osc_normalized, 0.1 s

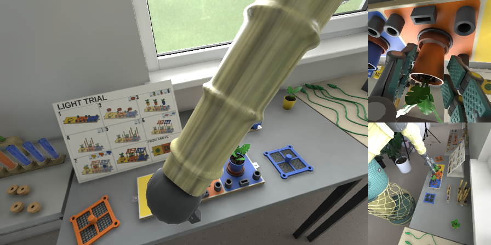R 712 28 76, 39 -53 -75, 80 60 -2, 46. Base. Camera 491 210 517, 61 -44 -66, -64 -77 -8

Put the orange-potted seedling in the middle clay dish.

[-0.002, -0.002, -0.024, 0.000, 0.000, 0.000, 0.19, 0.000, 0.000, 0.000]
